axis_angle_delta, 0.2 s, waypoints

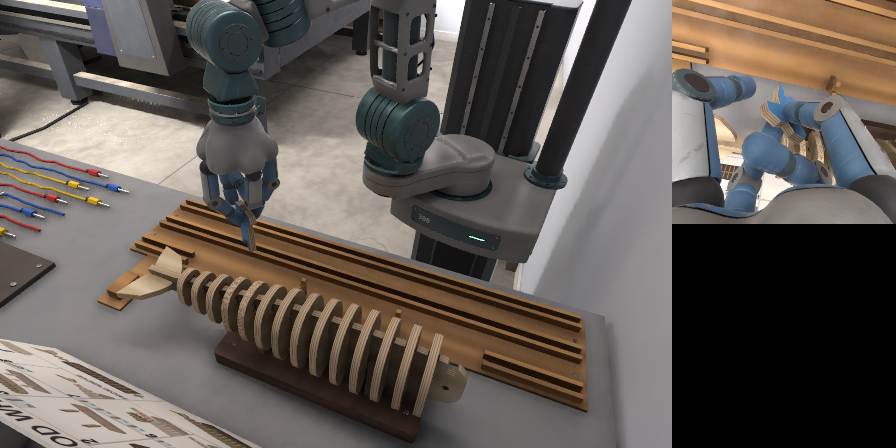R 481 -208 165, 0 -1 -100, 40 92 -1, 7, tips 0 -49 157, 12 0 158, 0 -23 98, -12 0 158. Base. Camera 871 184 578, -67 -39 -63, -52 85 3

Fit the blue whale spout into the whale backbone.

position: -0.9 6.6 1.0; rotation: 0.05 0.00 -1.00 10.5; gripper: 0.7; thumb: 0.0 -0.1 0.1; index: -1.2 0.0 -0.6; middle: 0.0 0.0 0.1; ring: 1.2 0.0 -0.6
base: 0.0 0.0 0.0
